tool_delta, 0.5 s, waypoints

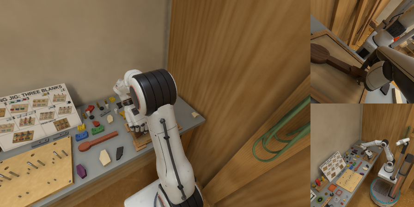R -87 634 467, -1 100 -1, 60 0 -80, 9, tips 18 49 176, 22 93 178, 9 64 89, -15 61 79, -31 59 72. Base. Camera 672, 0 66 75, 100 0 0

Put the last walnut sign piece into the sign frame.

R499499508500500500491t500500500i500499500m500499501r500500500l501500500 B500500500
